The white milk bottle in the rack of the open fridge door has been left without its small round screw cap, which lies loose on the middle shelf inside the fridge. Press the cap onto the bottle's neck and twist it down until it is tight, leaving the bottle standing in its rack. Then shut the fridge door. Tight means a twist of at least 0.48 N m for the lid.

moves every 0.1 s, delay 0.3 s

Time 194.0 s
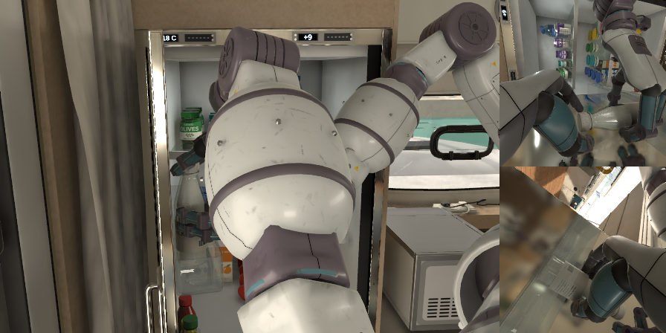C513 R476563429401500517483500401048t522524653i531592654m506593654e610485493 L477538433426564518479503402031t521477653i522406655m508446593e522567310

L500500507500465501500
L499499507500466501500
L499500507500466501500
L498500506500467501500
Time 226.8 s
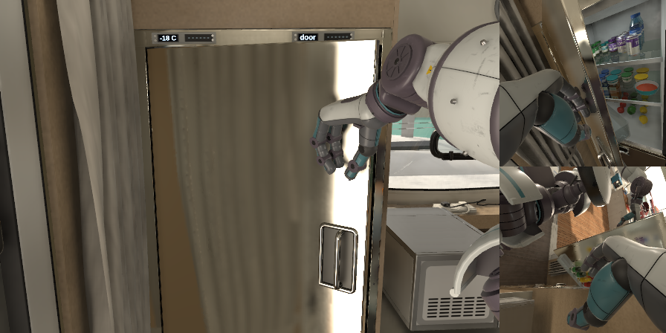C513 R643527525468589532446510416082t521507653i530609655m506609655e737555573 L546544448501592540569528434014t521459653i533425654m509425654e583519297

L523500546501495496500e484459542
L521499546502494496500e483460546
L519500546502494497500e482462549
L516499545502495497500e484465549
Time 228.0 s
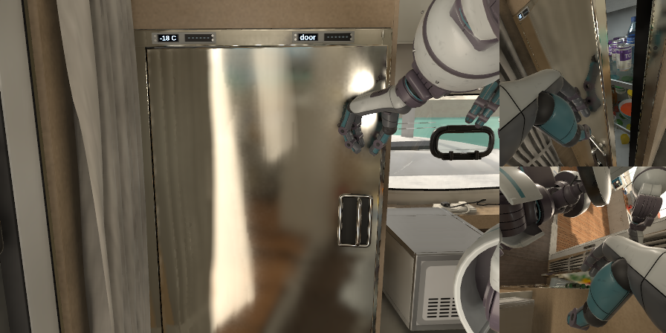C513 R643527525468589532446510416082t521507653i530609655m506609655e737555573 L567543499502590543586520454014t521459653i533425655m509425654e565479352

L502501520501498499500e464508534
L502500517501498499500e466509531
L502501516500498499500e466511531
L502501515500498499500e464515534
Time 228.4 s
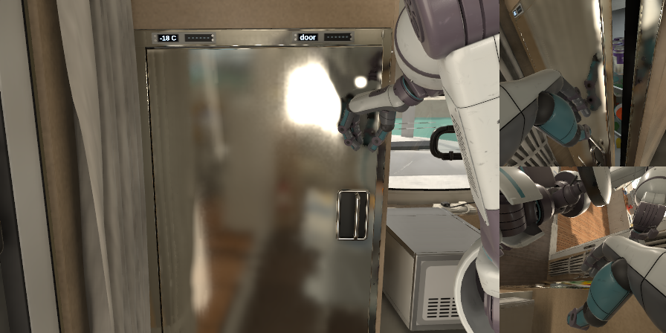C513 R642527525468589532446510416082t521507653i530609655m506609655e737555573 L568543508502590544589519458014t521459653i534425655m509425654e550481366

L501502515500498499500e462519535
L500501512e468518528
L499501509500499499500e474517524
L501500506e475517522
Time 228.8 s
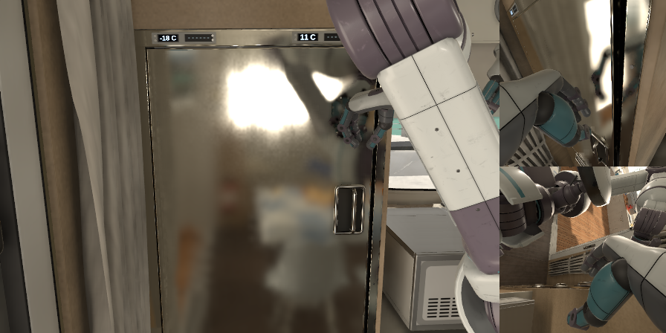C513 R643527525468589532446510416082t521507653i530609655m506609655e737555573 L569543514501590545590518461014t521459653i534425655m509425654e536487380

L502501505501499499500e474520524
L501500505e472524526
L498502505e471527525
Le482518516
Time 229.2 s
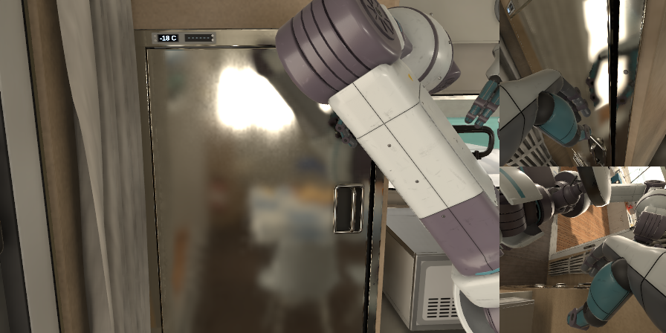C513 R643527525468589532446510416082t521507653i530609655m506609655e737555573 L569543517501589546591518463014t521459653i534425655m509425654e525494390

hold
hold
Li500498500
hold
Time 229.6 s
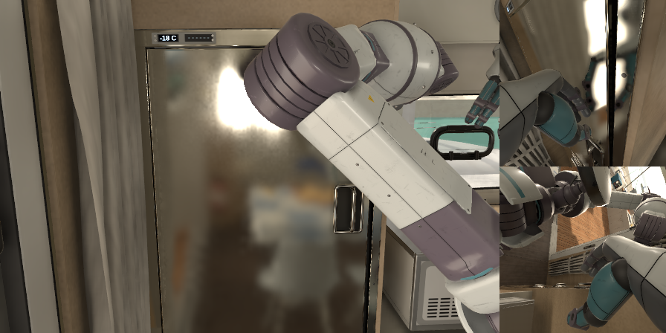C513 R642527526468589531446510416082t521507653i530609655m506609655e737555573 L568543519501589545591517463013t521459653i534426654m509425654e517501397

hold
L500500495t500501500i500499500m500499500
L501499486t500502500i500499500m500498500
L502495473t500505500i500496500m500495500e498503479
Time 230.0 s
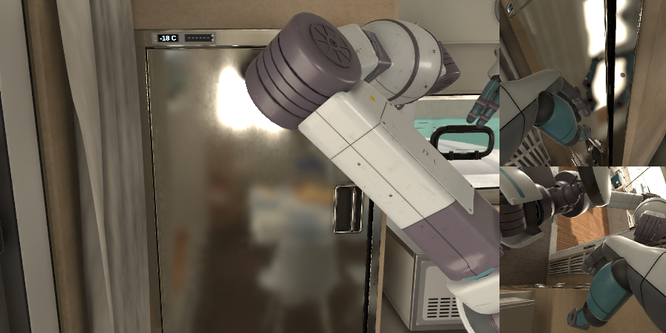C513 R643527525468589532446510416082t521507653i530609655m506609655e737555573 L569543518501589546591518463014t521459653i534424654m509425654e517501397

L503493463t500502500i500499500m500499500e496506471
L503492457t500504500i500496500m500496500e497507465
L502494457t500501500i500499500m500499500e498507463
L501494459t500505500i500495500m500495500e499508463
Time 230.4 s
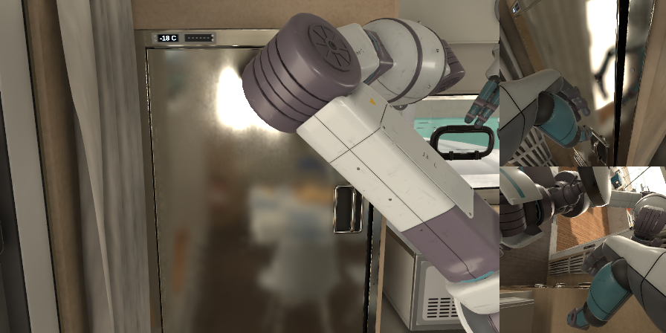C513 R643527526468589531446510416082t521507653i530609655m506609655e737555573 L570542509501589546591518463021t521463653i534422654m509421654e517502389

L501494462t500501500i500499500m500499500e501508465
L501496470t500504500i500496500m500496500e500508473
L501496479t500506500i500494500m500494500e501505482
L501498490
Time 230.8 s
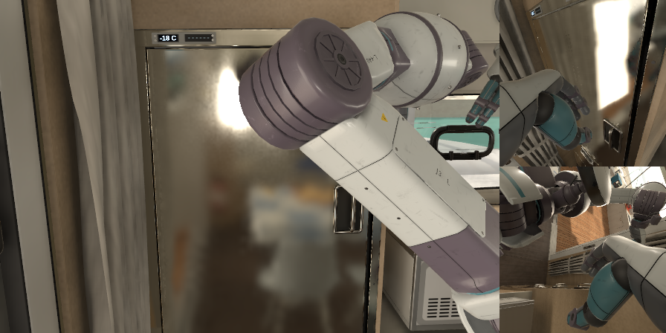C513 R643528525468589531446510416082t521507653i530609655m506609655e737555573 L570539492501589546591518463027t521466653i534418654m509418654e516506373

hold
Li500498500
Lt501501500
hold
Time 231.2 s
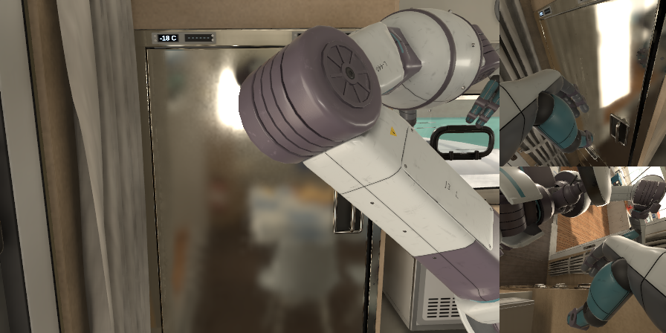C513 R643527525468589532446510416082t521507653i530609655m506609655e737555573 L571538486501589546591518463038t521471653i534413654m509412654e516507368

hold
hold
hold
hold
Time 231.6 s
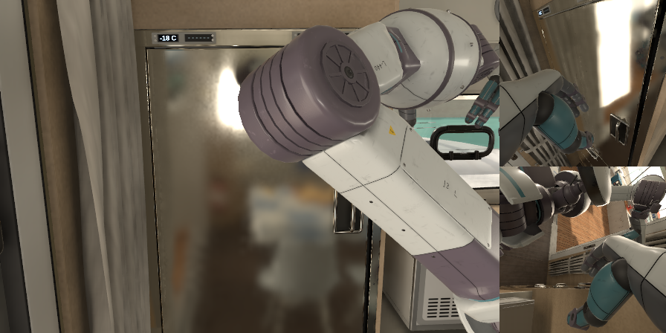C513 R643527525468589531446510416082t521507653i530609655m506609655e737555573 L570538486501589545591518463039t521472653i534412654m509412654e516507368

hold
hold
hold
L500500499
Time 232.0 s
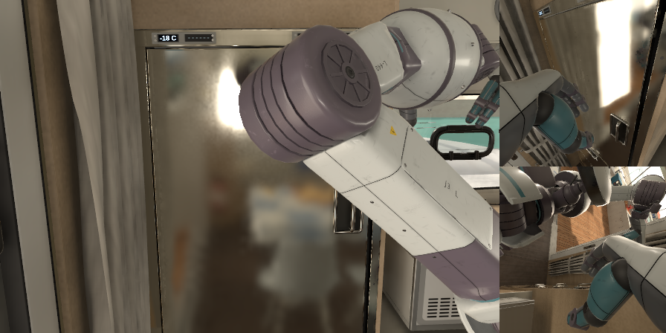C513 R643527525468589531446510416082t521507653i530609655m506609655e737555573 L570538486501589545591518463040t522472653i534412654m509412654e516507369

hold
hold
hold
hold
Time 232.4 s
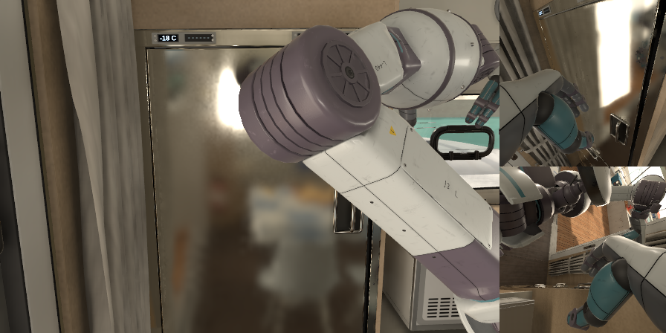C513 R643527525468589532446510416082t521507653i530609655m506609655e737555573 L570538486501589545591518463040t522472653i534412654m509412654e516507368

hold
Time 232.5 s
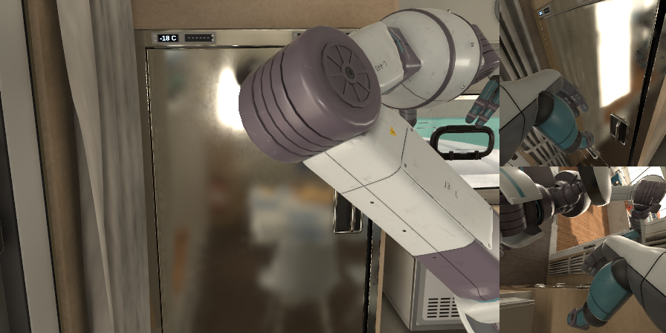C513 R643527525468589532446510416082t521507653i530609655m506609655e737555573 L570538486501589545591518463040t522472653i534412654m509412654e516507368

R500500500
done
